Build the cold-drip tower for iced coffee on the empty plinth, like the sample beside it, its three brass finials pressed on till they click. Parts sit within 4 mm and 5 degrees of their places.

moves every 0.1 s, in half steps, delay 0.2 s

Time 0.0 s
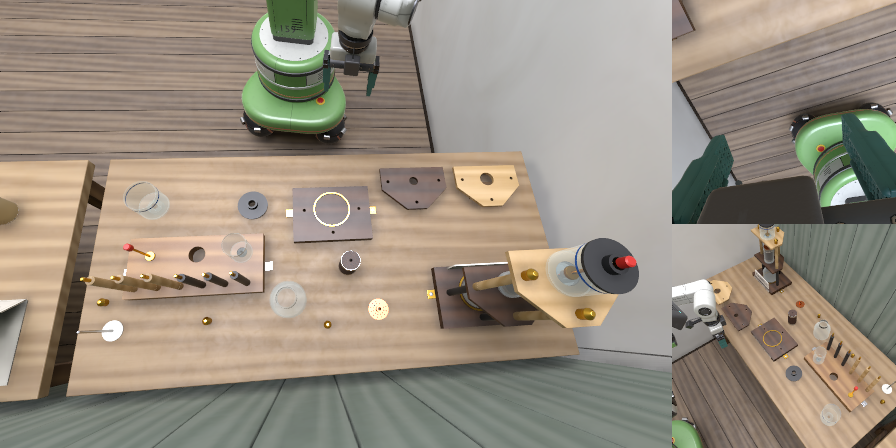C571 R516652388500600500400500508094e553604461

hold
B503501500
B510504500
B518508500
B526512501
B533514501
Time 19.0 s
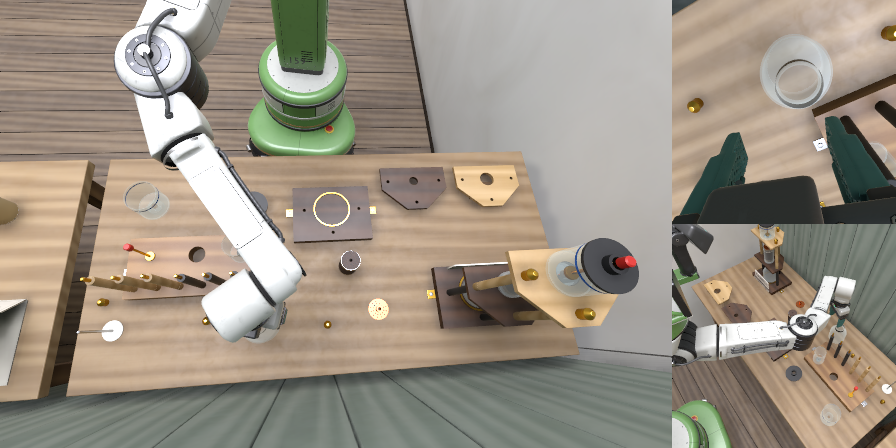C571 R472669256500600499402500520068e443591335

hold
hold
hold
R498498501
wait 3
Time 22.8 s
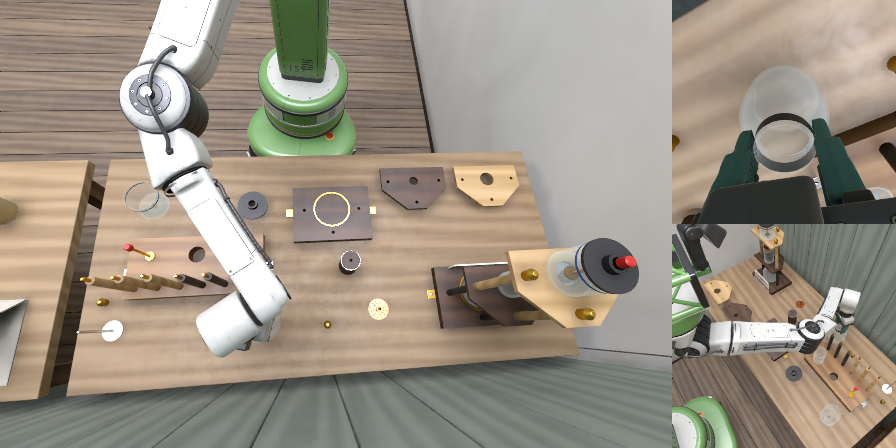C571 R465684250500600500402500520047e441600328

R511428521500494500500e452460510
R523420542500492500500e440462515
R534430564500492500500e435468525
R544448579502492499500e444478527
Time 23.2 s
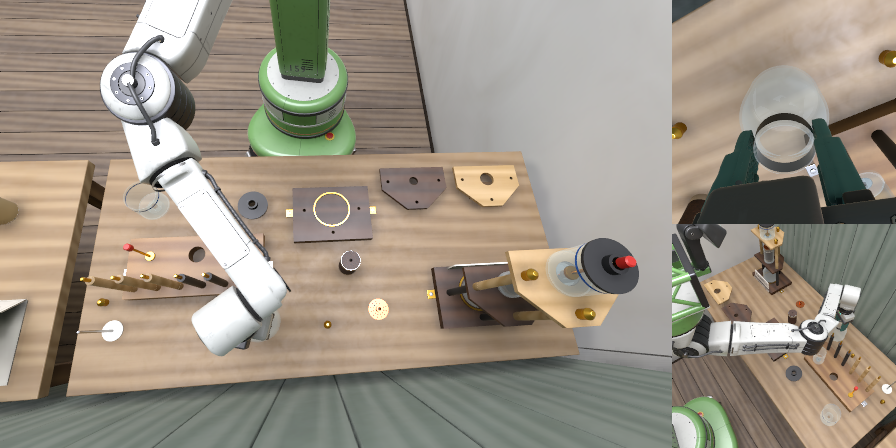C571 R467676252500600500402500518047e435595329

R550468589502492499500e454490525
R554482594502492499500e463498524
R555494596502492499500e471504521
R555500596500492500500e480510517
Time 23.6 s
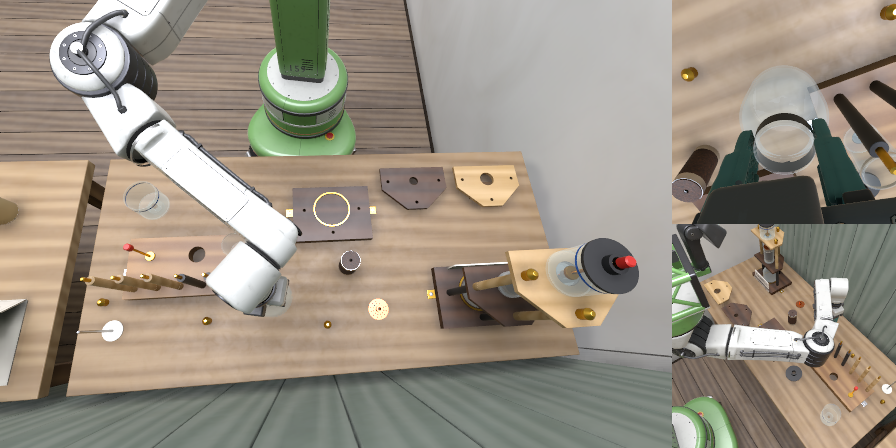C571 R475665267500600500401500512047e424590334

R555508596500492500500e485518517
R554512594502492499500e493518512
R552516595502492499500e498520508
R553516592500490500500e503522505
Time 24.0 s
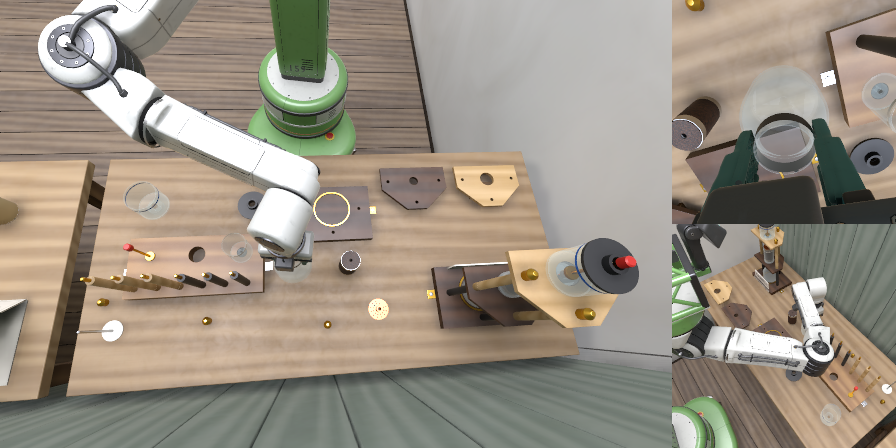C571 R486665287500600499400500506047e419592338

R553520592500492500500e509528503
R553524592502492499500e516534502
R551524591502492499500e521532499
R549526587502492499500e522532498
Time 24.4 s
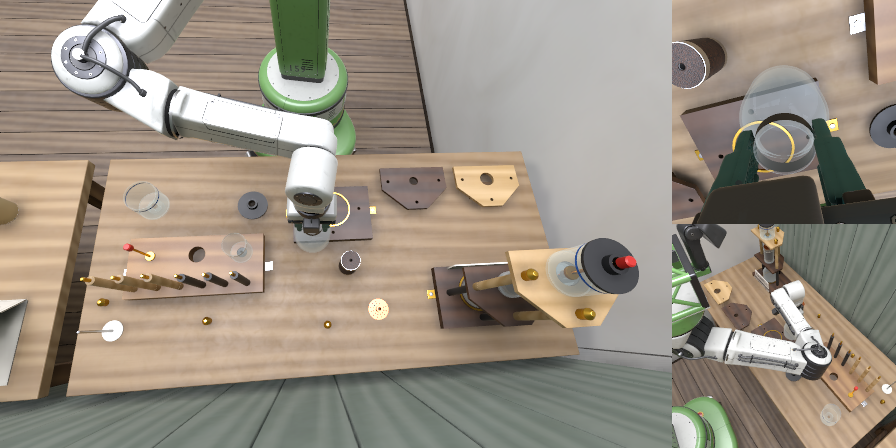C571 R499669309500600499400500500047e420598340

R538520570500494500500
R528516551500494500500
R514508525
R505502508
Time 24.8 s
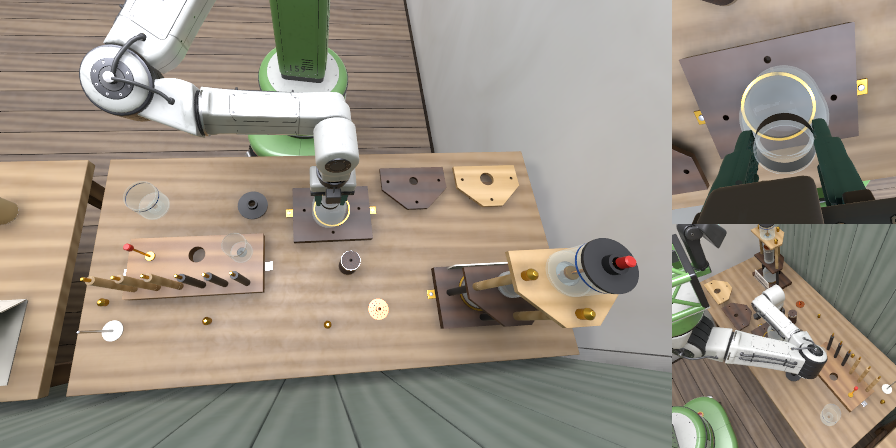C571 R507674324500600500400500495047e423603339

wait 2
R500498500
hold
R500506500
R500514500
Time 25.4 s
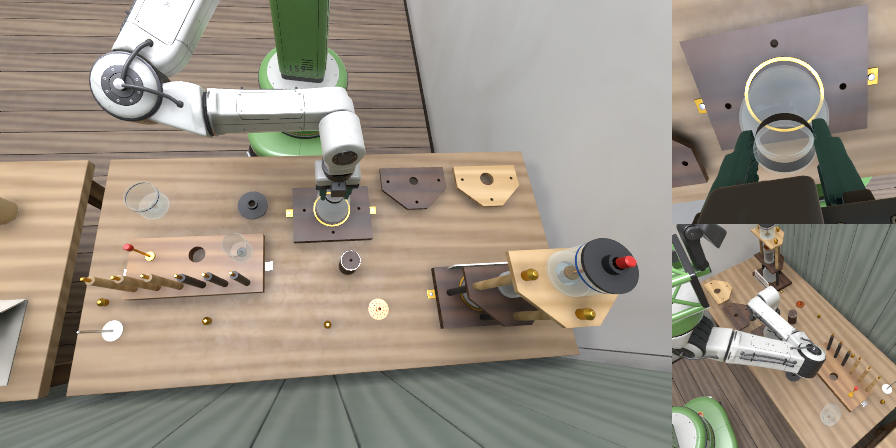C571 R509675327500600500400500493047e425605339

R498518501
R498516501
R500510500
hold
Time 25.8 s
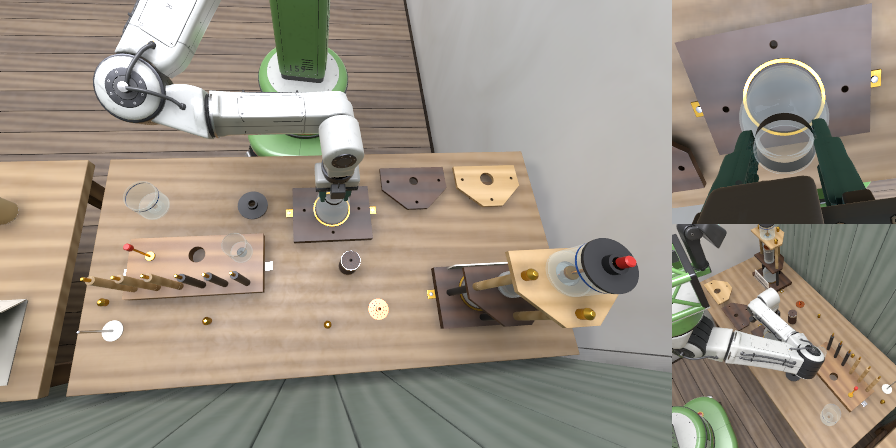C571 R509678327500600500400500493047e425606340

hold
R500502500500500500514
hold
R500500500
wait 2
R500500500
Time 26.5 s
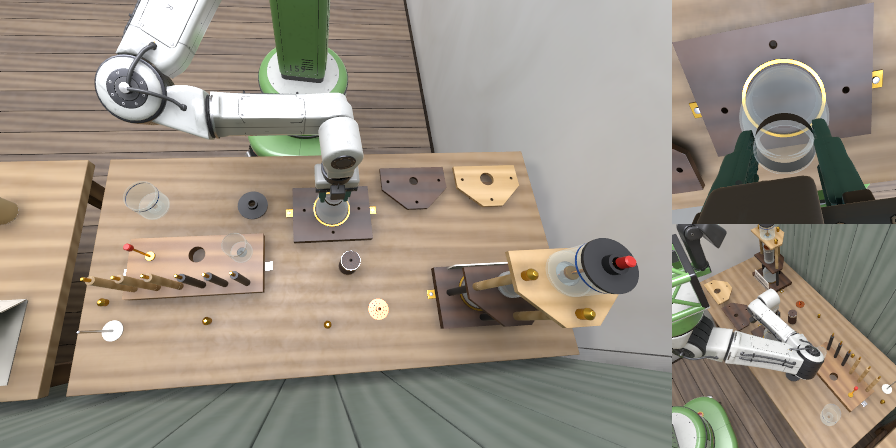C571 R509679327500600500400500493050e425607340

hold
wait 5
R500478500
R498458497500500500475
R484450486
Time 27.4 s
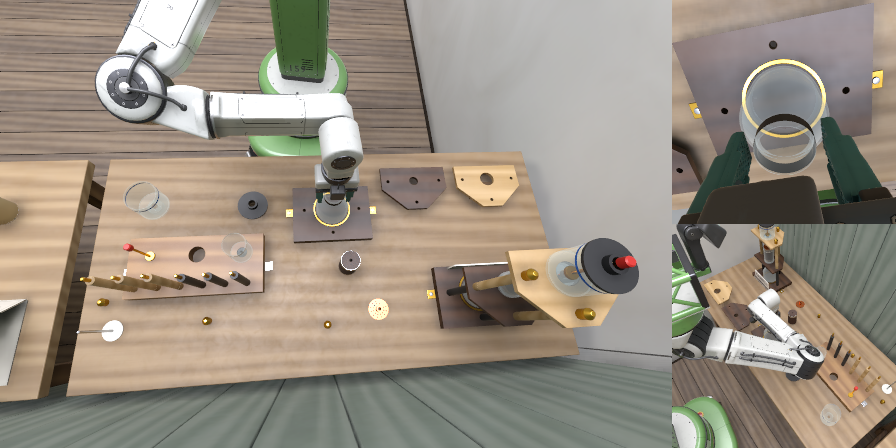C571 R509679327500600500400500493061e425607340

R470450472e475456497
R451452453
R435452437
R426456429
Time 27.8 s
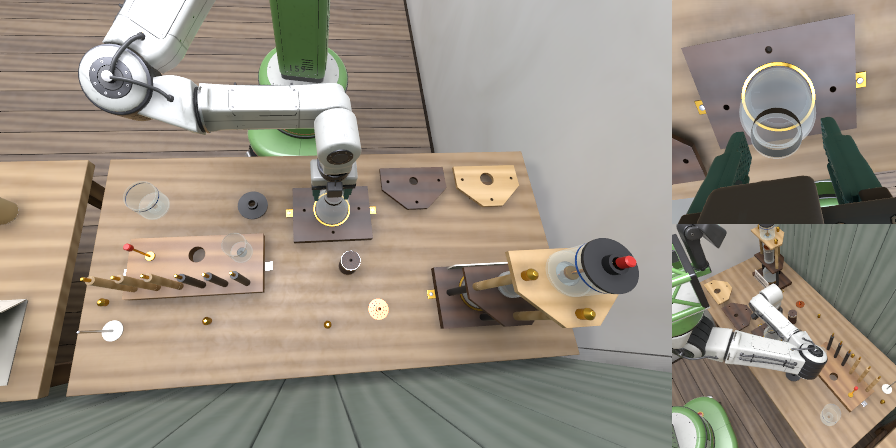C571 R506670324500600500400500493058e422601340

R424458427
R424462427
R424466427e473456513
R422470427
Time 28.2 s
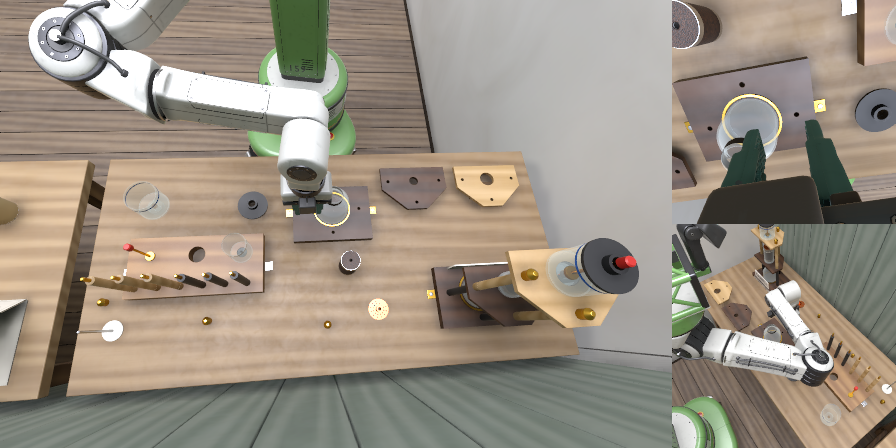C571 R491660310500600500400500493036e412591343

R422472427
R421476425500502500500
R422480424
R422490424
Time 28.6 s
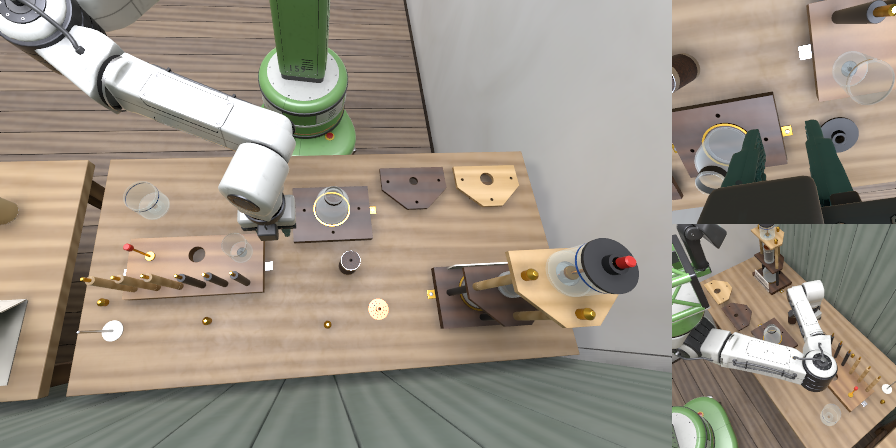C571 R475654294501600500400501493036e407584346

R427502431e506490491
R446518449
R469528470
R487522487
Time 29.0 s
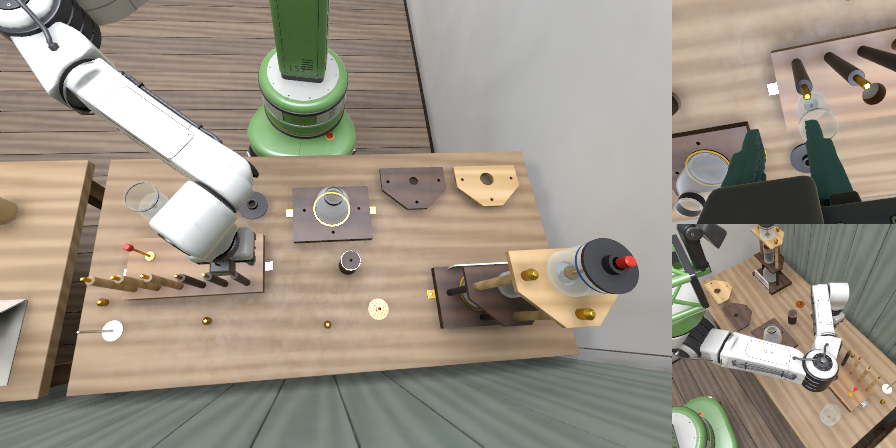C571 R457652277501600501400501494036e407581346

hold
hold
hold
hold
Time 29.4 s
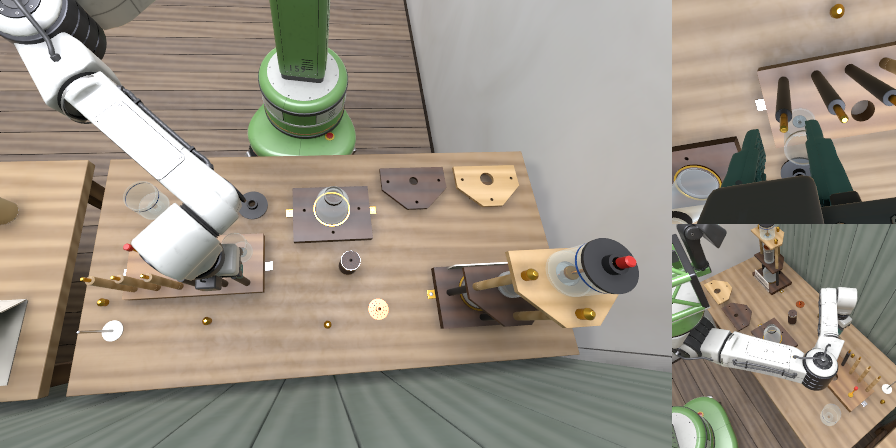C571 R454656275500600500400501494036e408583346

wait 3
R503520501
R503542501
R500564500
R498570501498500501464e512536497
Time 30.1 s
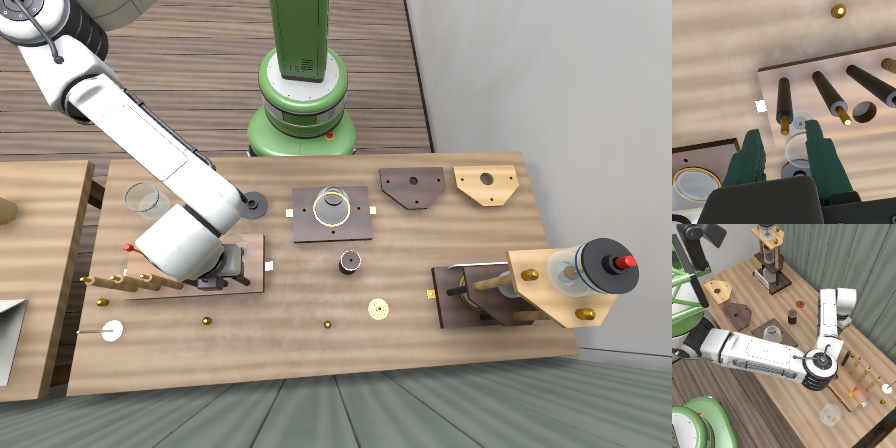C571 R455659275501600500400501494036e408584346

R500562500e511528498
R500544500
R498522501500500500500
R500508500
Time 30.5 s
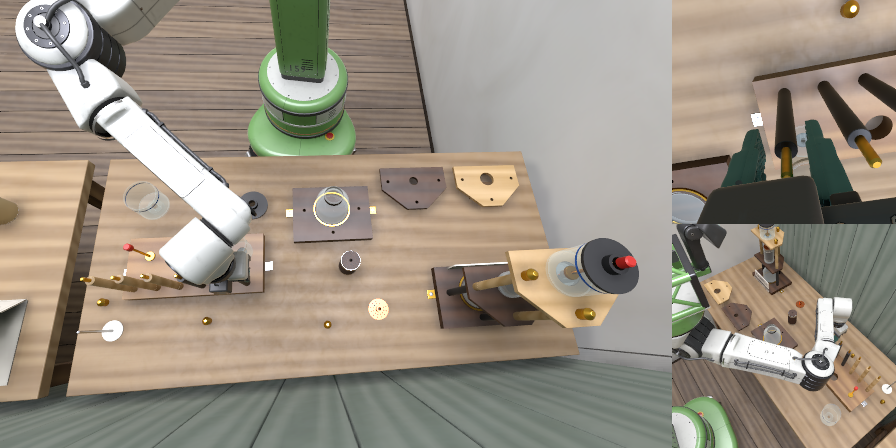C571 R455672275500600500400500494036e410591345

hold
hold
hold
hold
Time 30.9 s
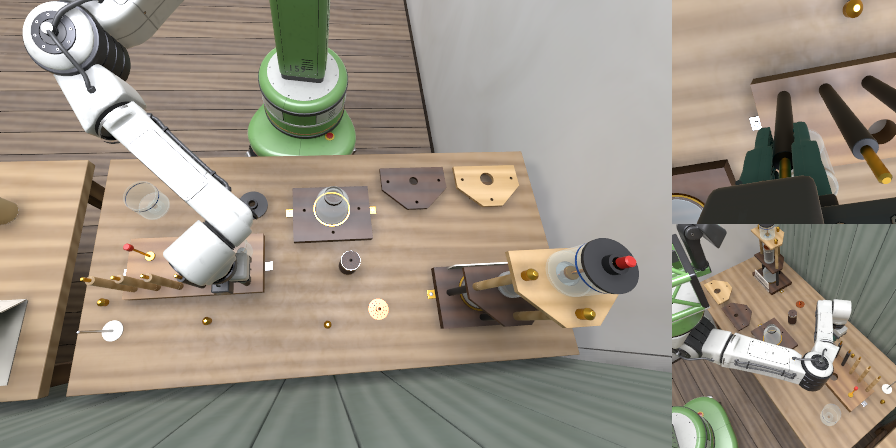C571 R455674275500600500400500494017e411593345

R500476500
R502454503
R519442514
R537442528
R558436541e493466497
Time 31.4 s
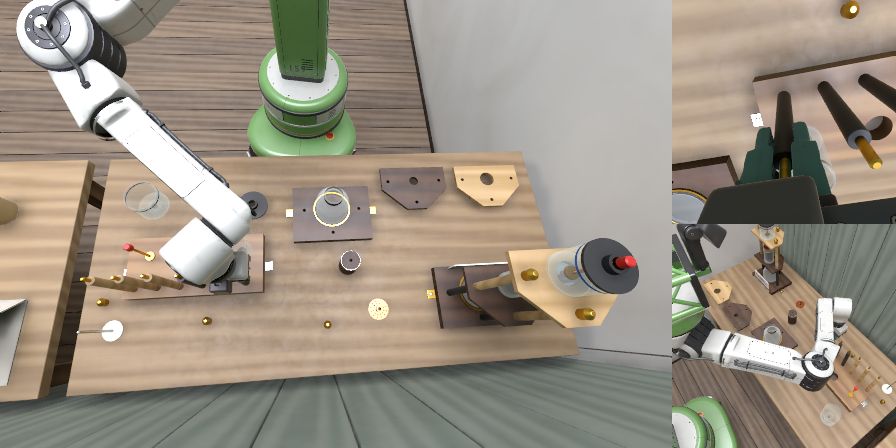C571 R455669275500600499400500494017e410590346

R571434551e499464491
R579436559e504466488
R582440561
R584444560
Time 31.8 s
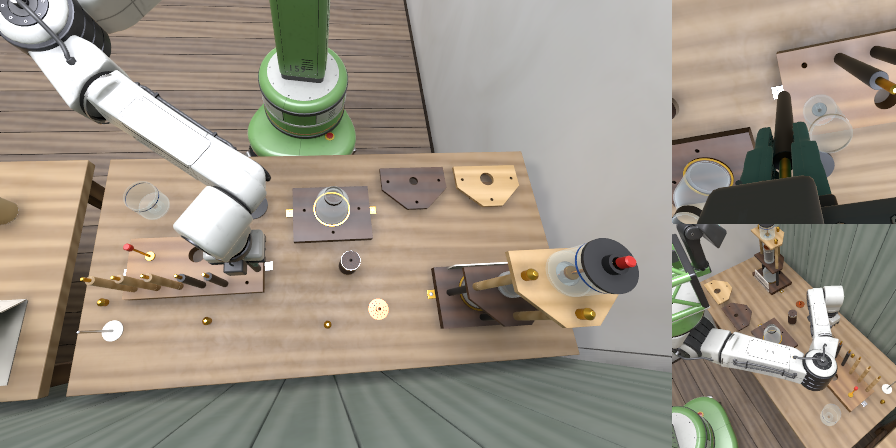C571 R466656283500600499400500494017e408584345

R585448562
R586454563
R589458564e538482466
R590464566e543480463
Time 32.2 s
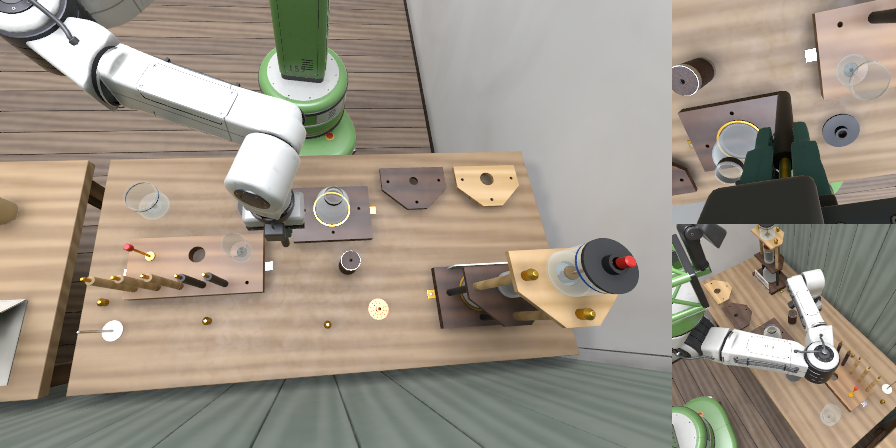C571 R483644295500600499400500494017e411579342

R593470566
R594482568
R594492568
R590516566
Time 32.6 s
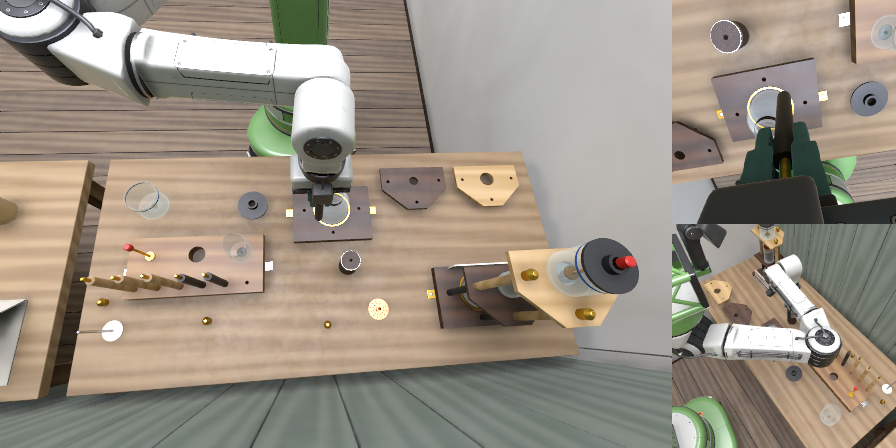C571 R505636311500600499400500494017e423576332

R585538562e577526464
R569566551e566544476
R550588537e550558489
R529606522e530568502
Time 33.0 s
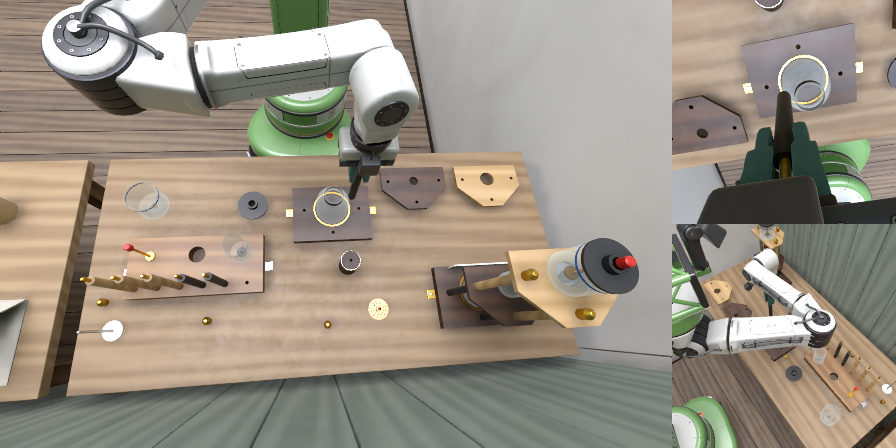C571 R521640323499600500400499494017e435579326

R514608510e516568511
R505590504e506554513
R500564500e502536511
R497534499
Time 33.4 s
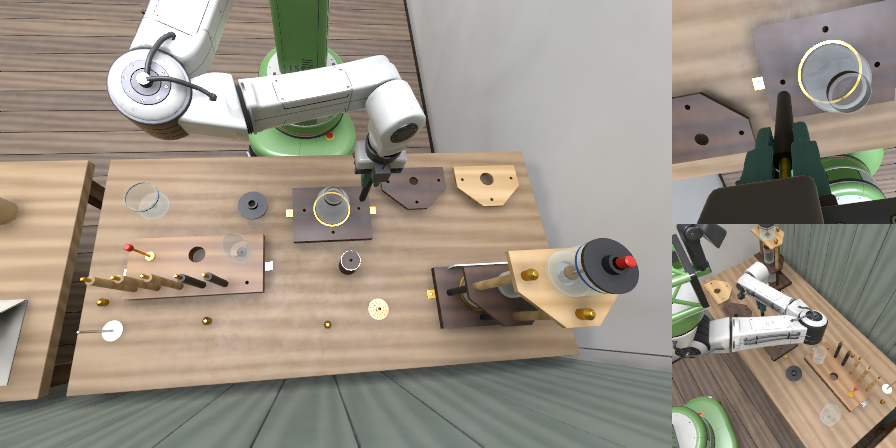C571 R528660328500600500400500494017e443592325

hold
hold
hold
hold
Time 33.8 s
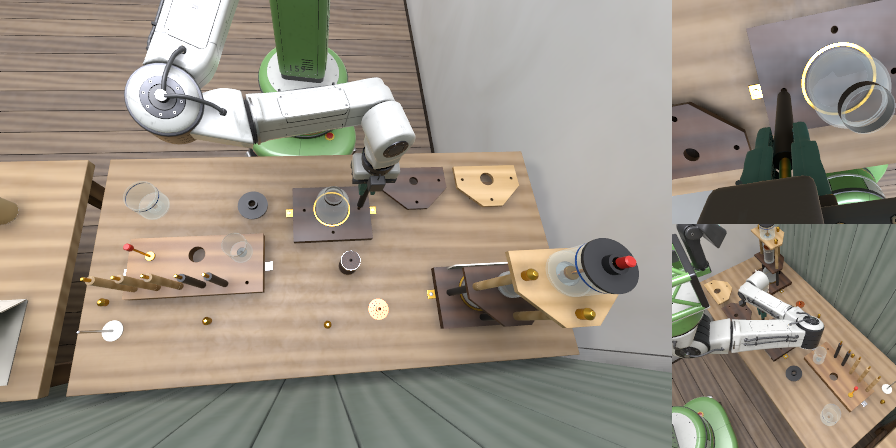C571 R528669328500600500400500494017e444598327

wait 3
R500512500
R500524500
R500532500
R500528500
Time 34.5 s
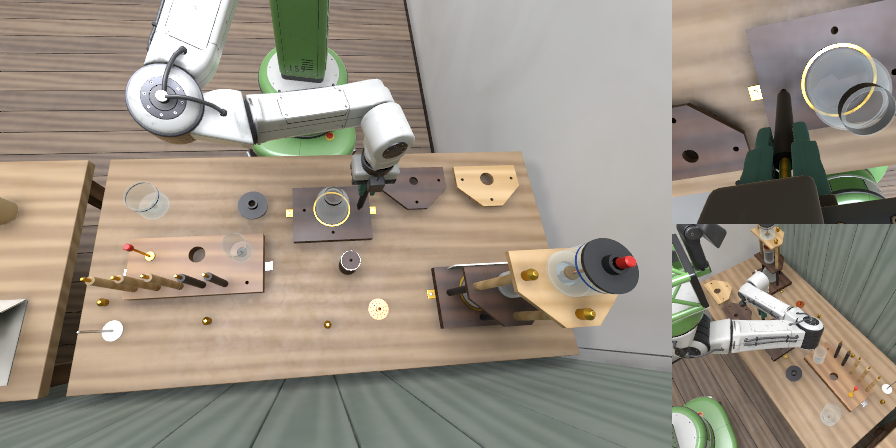C571 R528671328500600500400500494017e444598327

R500518500
R500506500
hold
hold
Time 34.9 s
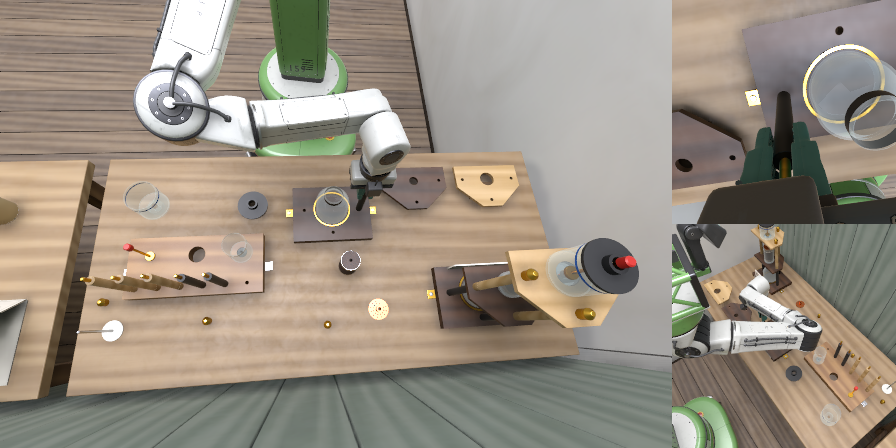C571 R528676328500600500400500494017e444601328

R500500500500500500513
hold
hold
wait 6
R500498500
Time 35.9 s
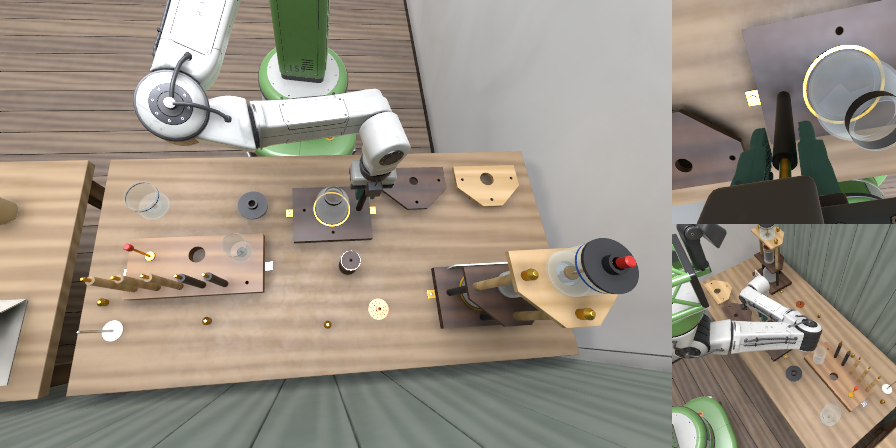C571 R528676328500600500400500494029e444601328

hold
hold
hold
hold
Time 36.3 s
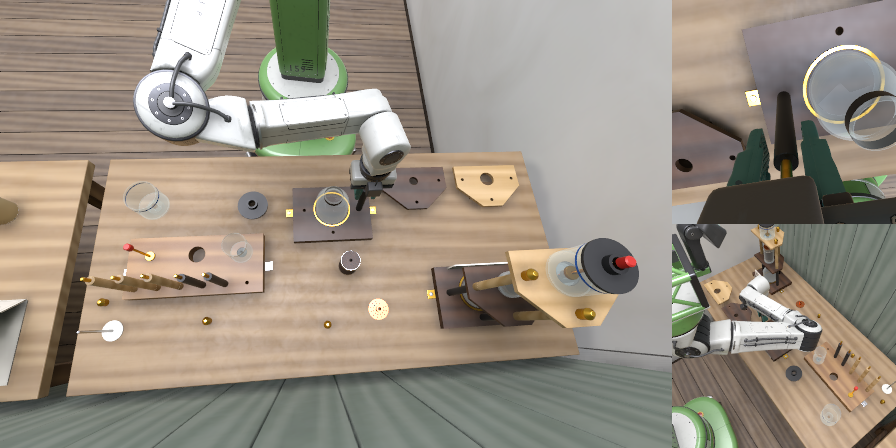C571 R528676328500600500400500494030e444601328

R500476500
R500450500e498470489
R500426500e496456486
R497416499500500500506e494452487
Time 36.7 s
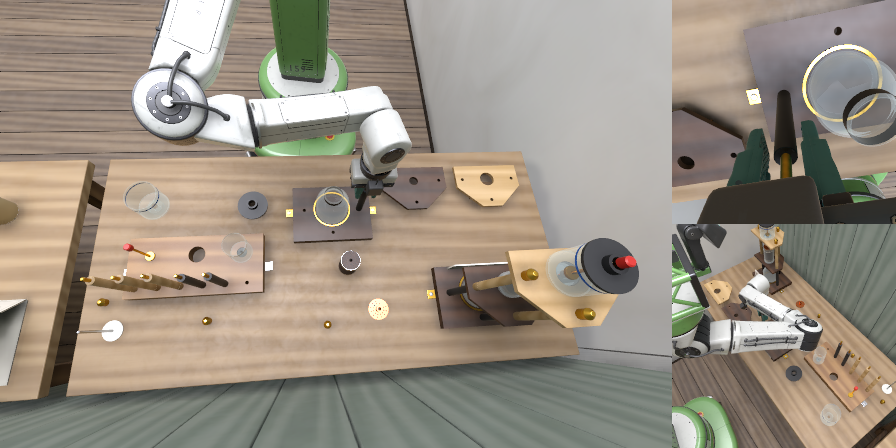C571 R528672328500600500400500494030e444601328

R481424489e478454495
R460440476e460456504
R436458460e435460518
R417468449
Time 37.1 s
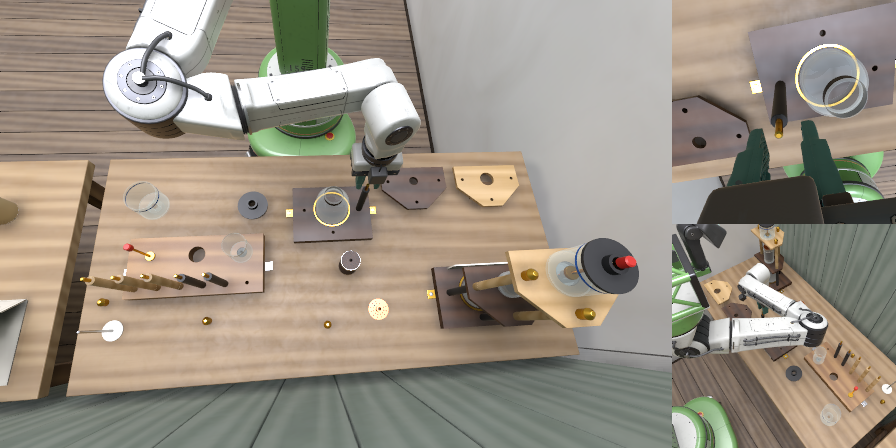C571 R526657326500600499400500494030e441591325

R408478443
R407484441
R405490442
R405492442e441478541
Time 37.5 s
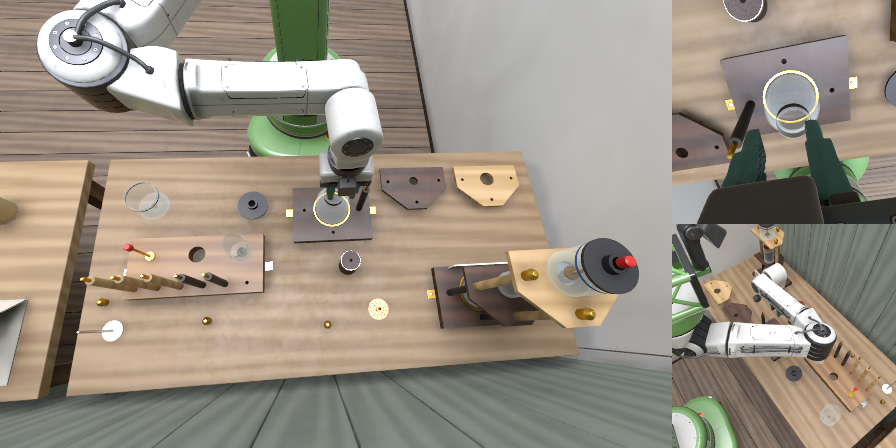C571 R509651316500600500400500494036e426584331

R405494442e447478539
R405496442e455482537
R405500442e459488536
R407500441e466488532
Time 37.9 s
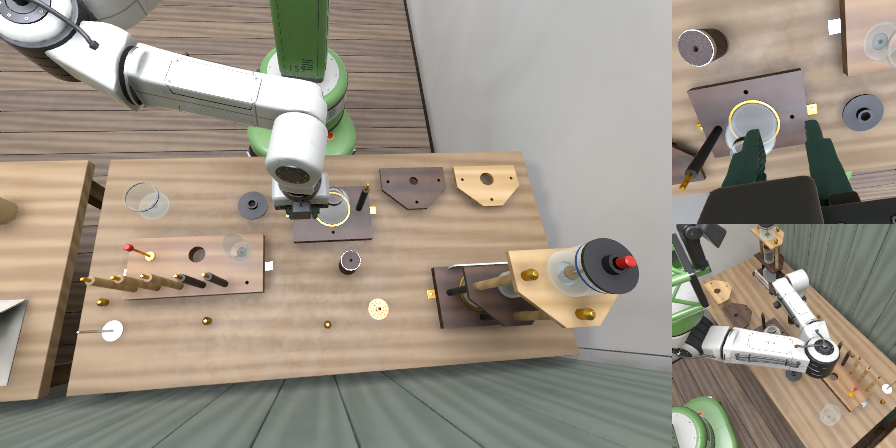C571 R486649302500600500400500494036e411579342

R407502441e471490528
R405504442e480492520
R405506442e483494518
R407510441
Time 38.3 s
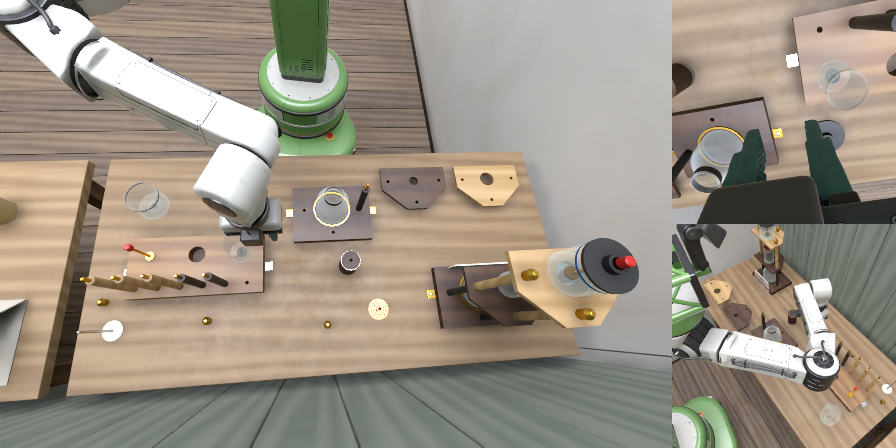C571 R469650291500600500400500494036e406577347

R408512443
R413516447
R431520459
R453522471
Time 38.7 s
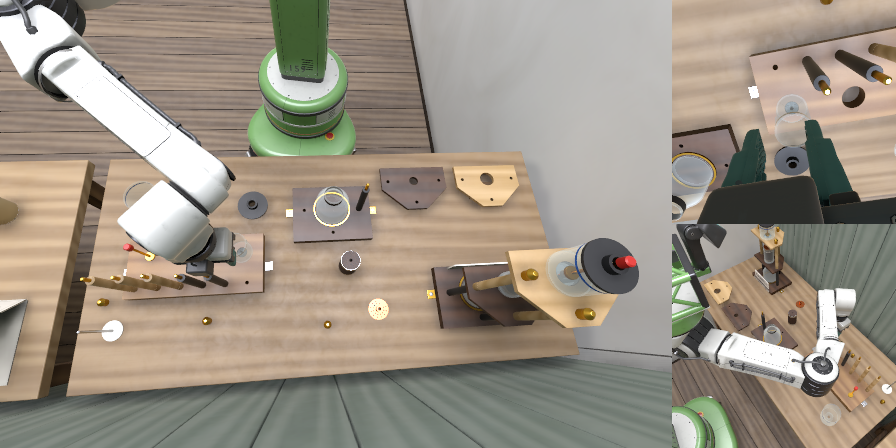C571 R449652279500600500400500494036e403577350

R479514485
Re502496496
hold
hold
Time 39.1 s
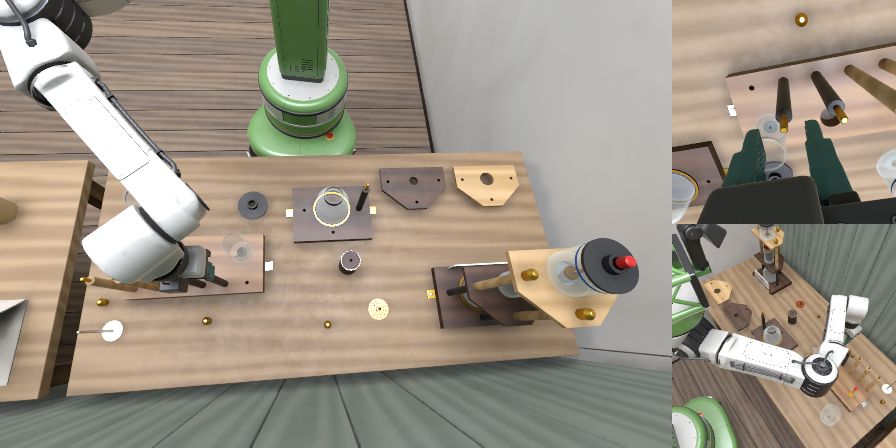C571 R441656273500600500400500494036e404580350

hold
hold
R499520503
R499542503
R499564503
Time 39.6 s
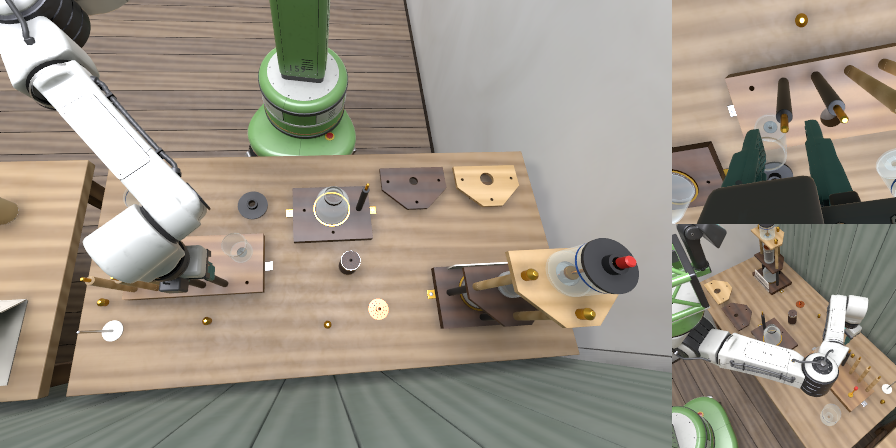C571 R441656273500600500400500494036e404579349

R500572500500500500464e513536494
R500564500
R500544500
R500522500
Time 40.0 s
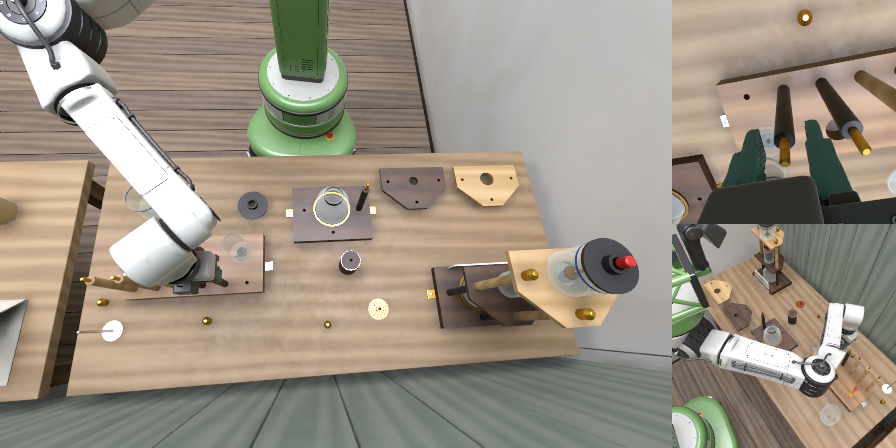C571 R441671274500600500400500494032e406587349

R500508500
hold
hold
hold
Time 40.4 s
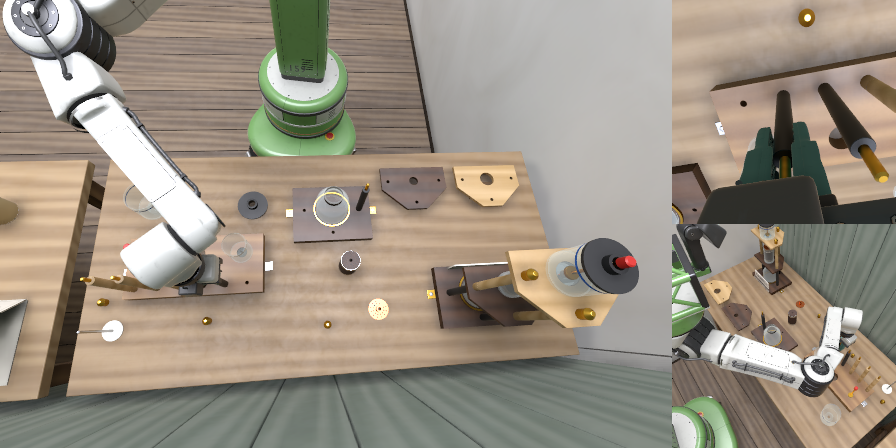C571 R441673274500600500400500494017e407589349

R501480502
R504456500500498500500
R521434499500490500500
R543430501500480500500e503460486
R573444505500474500500e514464477
R596462512500472500500e524476470
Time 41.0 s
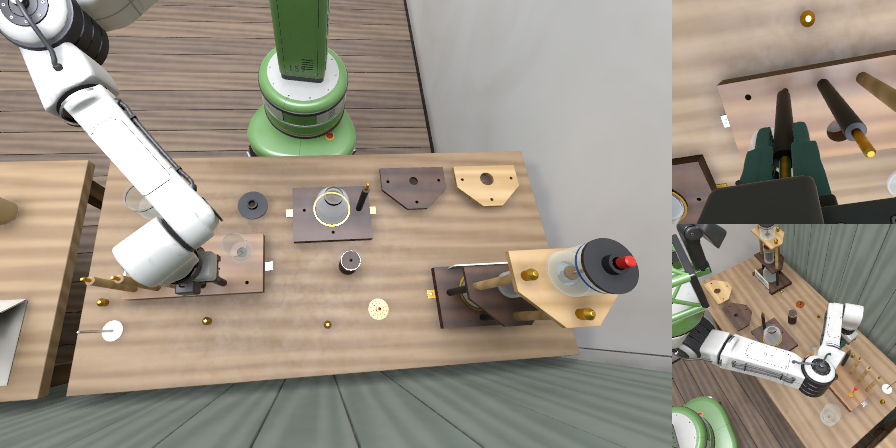C571 R442666274500600500400500491017e405586349

R610484522500470500500e530492469
R611496528500470500500e534502468
R608506538500470500500e535510470
R605512544500472500500e533510474
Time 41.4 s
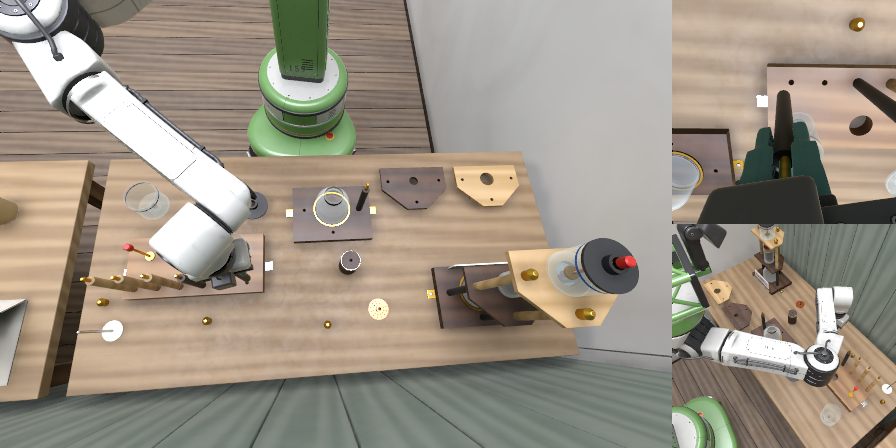C571 R461657276500600500404500471017e410580343

R600516552500472500500e532514477
R596520557502470499500e538514473
R592524564502470499500e535518477
R586526571500470500500e535520480
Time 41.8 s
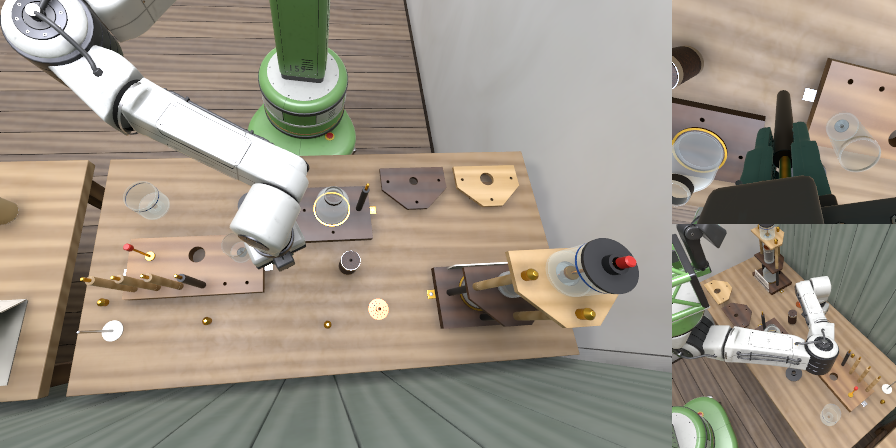C571 R483660285499600499412499452017e417582337

R579526575500472500500e534522483
R572526575500472500500e532520484
R555522567502478499500
R537516550502484499500
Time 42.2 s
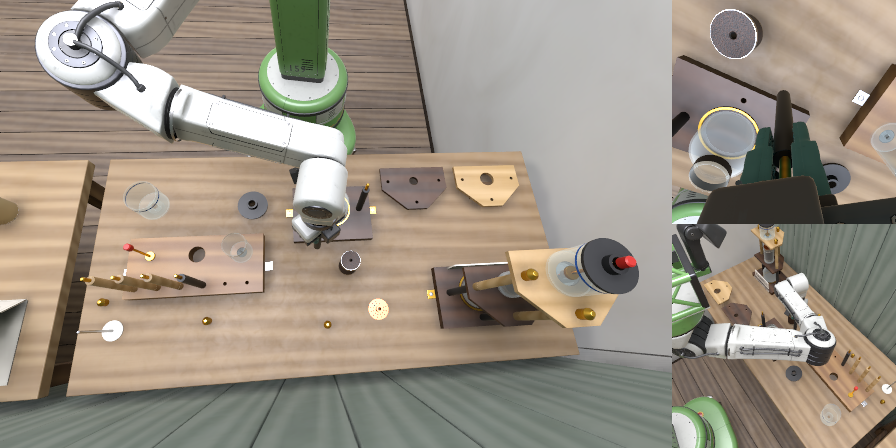C571 R501665299499600500425499434017e425586333

R517508527500492500500
R507502510
hold
hold
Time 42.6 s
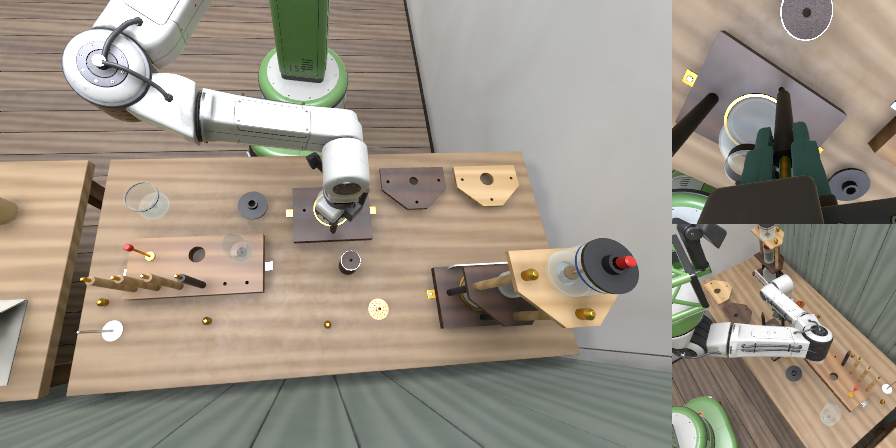C571 R510669310500600500434500425017e429590331

R500512500
R500526500
R503532501
R502528499
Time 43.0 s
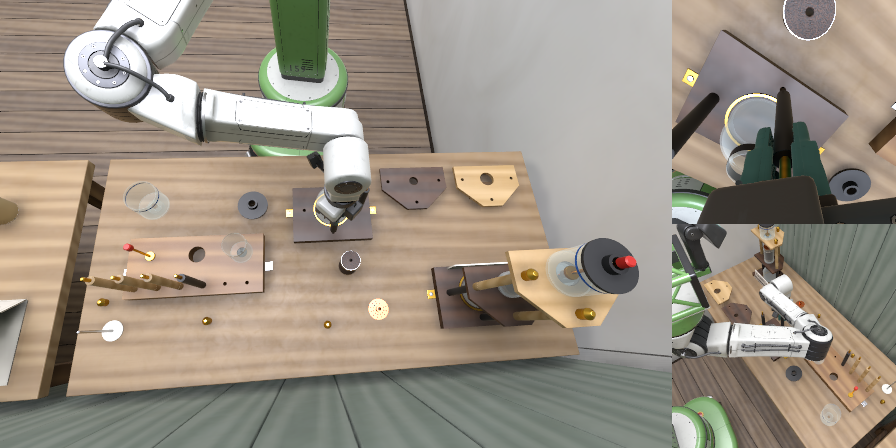C571 R510670310500600500434500425017e429590331

R500518500
hold
hold
R500500500499500498513
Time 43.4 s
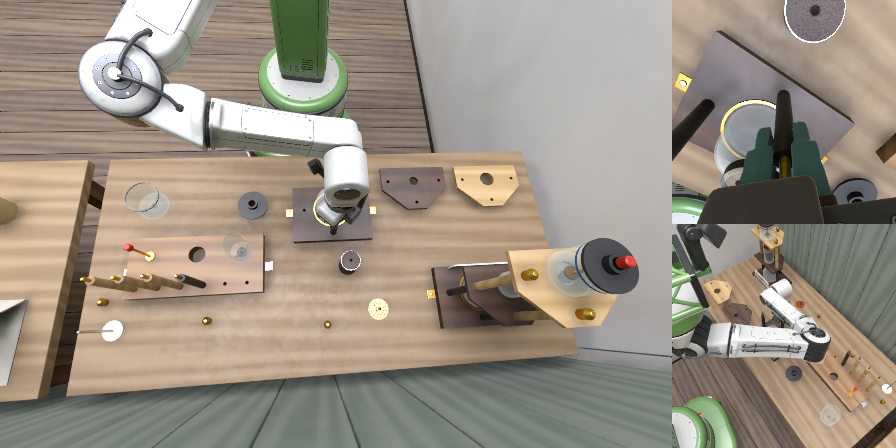C571 R510675310499600500434500425017e430594331

hold
hold
hold
hold
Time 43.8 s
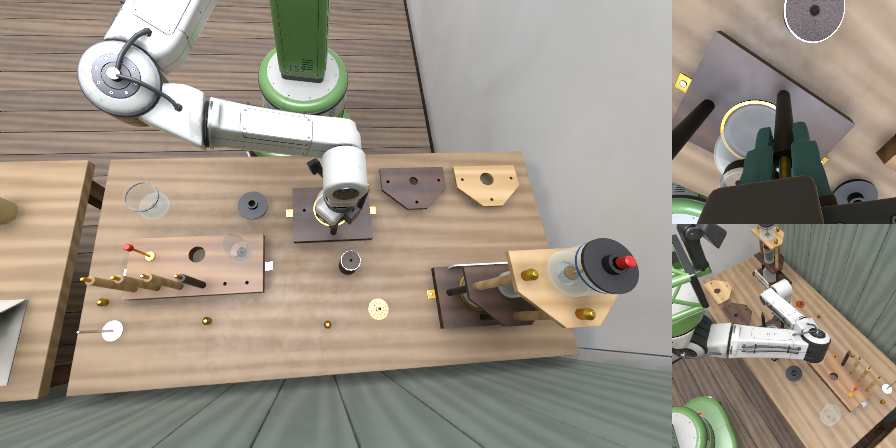C571 R510675310500600500434500425021e430594332

hold
hold
hold
hold
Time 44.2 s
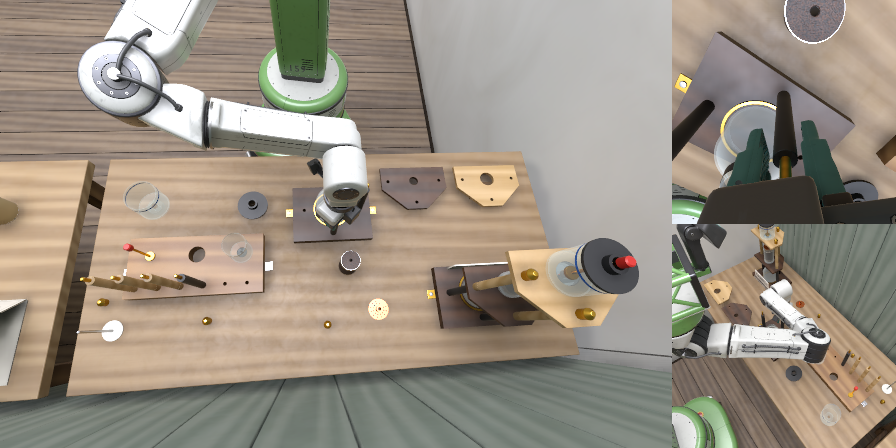C571 R510675310500600500434500425030e430594332

hold
R500476500
R500450500500500500506e496466493
R500426500e492450491
R497416499
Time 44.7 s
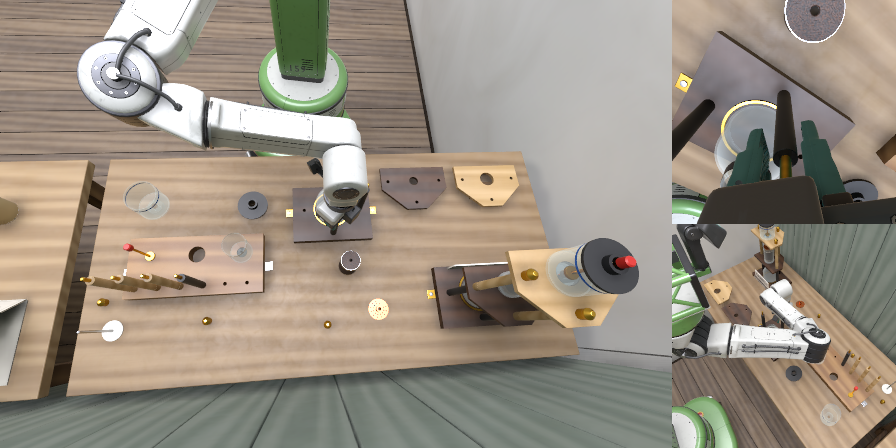C571 R510674310500600500434500425030e430594332

R477424491
R455440482
R428458470
R410468460e443466537
